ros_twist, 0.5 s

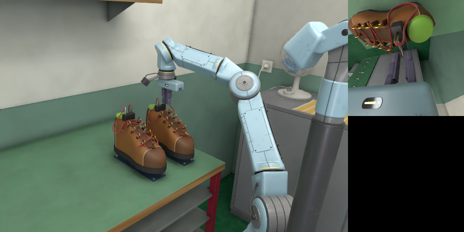R 605 -79 204, 0 0 -100, 100 1 0, 13. Base. Camera -193 708 563, 64 -68 -36, -71 -70 5

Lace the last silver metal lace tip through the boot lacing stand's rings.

twist: {linear: {x: -0.002, y: 0.000, z: -0.002}, angular: {x: 0.00, y: 0.00, z: 0.00}}
gripper: {position: 0.000}
cmd_vel: {linear: {x: 0.000, y: 0.000}, angular: {z: 0.000}}
